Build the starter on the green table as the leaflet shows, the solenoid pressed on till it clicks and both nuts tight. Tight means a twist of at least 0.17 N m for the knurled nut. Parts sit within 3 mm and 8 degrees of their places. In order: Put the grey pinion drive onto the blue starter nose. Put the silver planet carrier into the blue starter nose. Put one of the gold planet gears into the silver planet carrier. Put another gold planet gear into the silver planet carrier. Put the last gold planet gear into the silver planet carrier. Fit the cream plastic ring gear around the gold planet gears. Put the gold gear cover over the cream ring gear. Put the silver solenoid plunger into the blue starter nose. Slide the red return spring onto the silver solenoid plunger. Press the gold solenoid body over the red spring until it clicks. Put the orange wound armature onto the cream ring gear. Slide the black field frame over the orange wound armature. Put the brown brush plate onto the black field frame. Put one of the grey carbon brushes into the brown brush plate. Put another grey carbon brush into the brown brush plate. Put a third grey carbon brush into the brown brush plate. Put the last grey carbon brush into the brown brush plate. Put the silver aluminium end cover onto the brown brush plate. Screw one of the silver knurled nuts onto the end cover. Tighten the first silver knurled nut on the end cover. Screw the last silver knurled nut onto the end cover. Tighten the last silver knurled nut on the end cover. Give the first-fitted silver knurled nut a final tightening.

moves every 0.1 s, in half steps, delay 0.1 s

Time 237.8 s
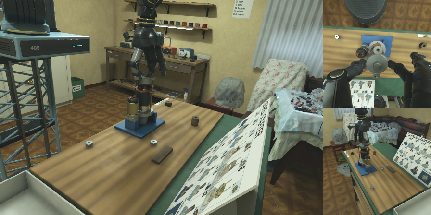C523 R489551441500600502550498587056t500459676i530598675m500538678r470600674e417395413

R499528502
R498524499
R500518500
R500510500
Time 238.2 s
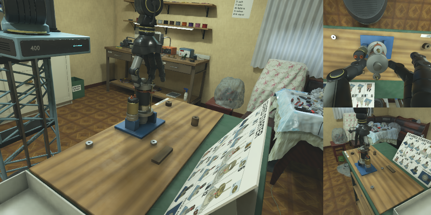C523 R490557441500600502550498587056t500460675i530598675m500539678r470600674e421398412

R500504500
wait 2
Rt500511498i500499500m500481496
Rt500504499m500494499
Rt500499500i500501500m500500501
Ri500501500m500501500
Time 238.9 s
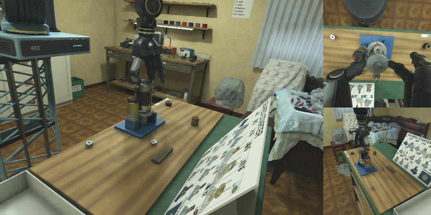C523 R490558441500600502550498587059t500458675i530599675m500540679r470600674e422399411

Rt500499500
Rt500499500m500500499
Rt500497500m500502500
Rt500494500i500508495m500505500r500508495
Ri500514491m500505500r500514491
Rt500497500i500520487m500503500r500514491
Ri500516489r500514490
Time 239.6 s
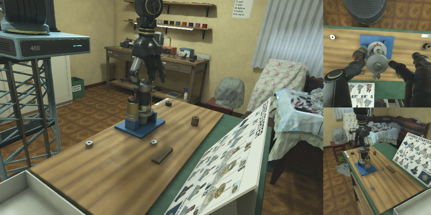C523 R490558441500600502550498587068t500453675i530605671m500544678r470607671e422399411

Ri500512491r500511491
R500498500i500506495r500509493
R498486499i500505496
R498472499r500503497
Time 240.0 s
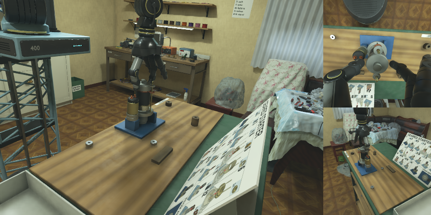C523 R490558441500600502550498587070t500453675i530622660m500545678r470621660e422399411

R500456500
R501448503
R500448500
R500458500
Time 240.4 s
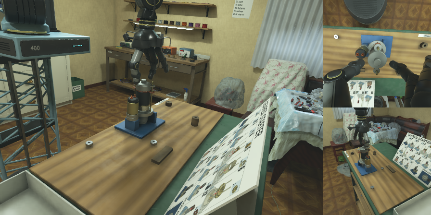C523 R490550441500600502550498587070t500453675i530624657m500545678r470624657e416395413

R500474500
R500492500
hold
hold
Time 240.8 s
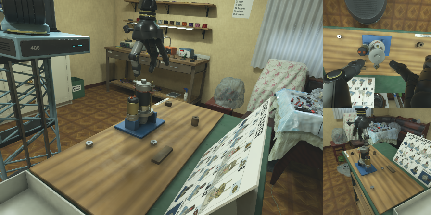C523 R490544441500600502550498587070t500453675i530625657m500545678r470624657e412392415

hold
Rt500493503m500506502
Rt500481505m500521504
Rt500465503m500535502
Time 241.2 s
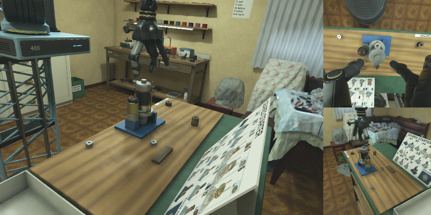C523 R490544441500600502550498587076t500449677i530625657m500549679r470624657e412392415

Rt500462498m500535498
Rt500474497m500525496
hold
Rt500492497
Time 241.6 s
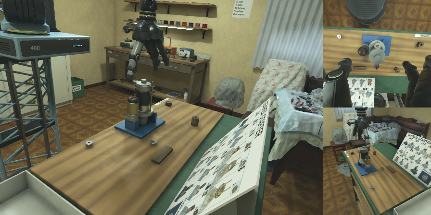C523 R490544441500600502550498587152t500412678i530625657m500587679r470624657e412392415

Rt500495498
R498496499500498500500t500499499m500499500
R492484490500490500500t500504500m500495500e480496490
R480474479500482500500t500508500m500492500e462490486
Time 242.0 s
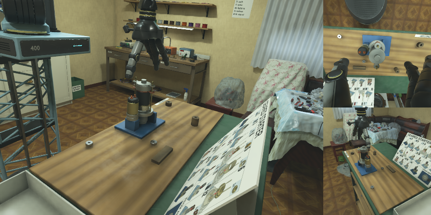C523 R489544441500600502549498587152t500409676i530625657m500589679r470624657e412392415

R457482451500472500500t500510499m500490499e446490477
R437502430500464500500t500510499m500490499e440494468
R425528415499460502500t500509499m500490499e444504457
R423546411497460501500t500508500m500490500e453512451
